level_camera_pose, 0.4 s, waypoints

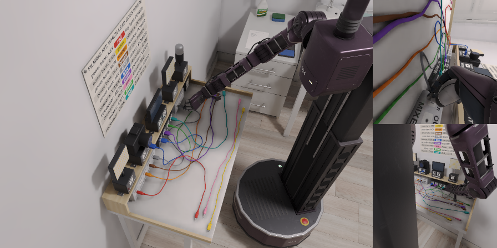R -9 1228 1082, -76 60 24, -33 -4 -94, 0, tips 13 30 104, 17 45 106, 6 37 53, -8 33 48, -17 32 45. Base. Camera 2048, 0 78 62, 100 0 0
R498807521424560524467496406000t500500500i500500500m500500500r500500500l500500500 B500500500

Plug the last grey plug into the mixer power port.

R496806520423560523464488408000t500511496i500488495r500500499l501500500
